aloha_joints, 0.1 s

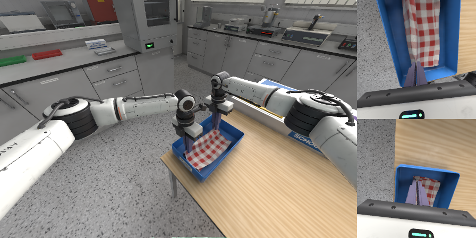R joints 81 17 -93 49 -94 91 -99, 576 -204 52, -13 -11 -98, -74 -65 17, 5. L joints 78 6 -92 76 89 -81 20, 440 -48 51, -13 -11 -98, -74 -65 17, 5. Torso joints 379. Base. Head 0 46. Camera 151 0 549, 70 0 -72, 0 -100 0
[1.368, 0.108, -1.603, 1.318, 1.554, -1.409, 0.353, 0.04, 1.419, 0.300, -1.618, 0.847, -1.645, 1.580, -1.730, 0.04, 0.379, 0.000, 0.000, 0.000, -0.001, 0.798]

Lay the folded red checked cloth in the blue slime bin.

[1.344, 0.113, -1.600, 1.267, 1.559, -1.400, 0.294, 0.03, 1.401, 0.213, -1.629, 0.706, -1.653, 1.572, -1.781, 0.04, 0.379, 0.000, 0.000, 0.000, -0.001, 0.798]
